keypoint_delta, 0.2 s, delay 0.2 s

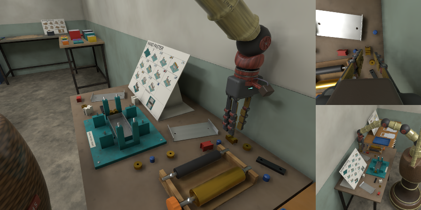R 254 367 498, 1 100 0, 94 0 35, 36. Base. Camera 433, -2 49 87, 100 3 0

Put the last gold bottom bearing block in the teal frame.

R498510500 B500500500
